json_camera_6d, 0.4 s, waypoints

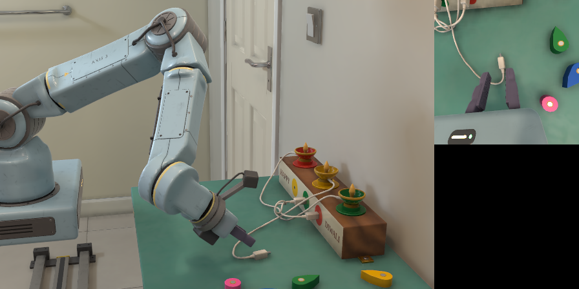R 53 170 1036, 69 54 48, 40 27 -87, 28. Camera 533, -1 -95 -31
{"arm": {"position": [0.053, 0.170, 1.036], "rotation": [0.608, -0.794, 0.032, 0.402, 0.272, -0.874], "gripper": 0.028}}

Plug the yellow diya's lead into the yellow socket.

{"arm": {"position": [0.077, 0.201, 1.065], "rotation": [0.608, -0.793, 0.032, 0.402, 0.273, -0.874], "gripper": 0.028}}
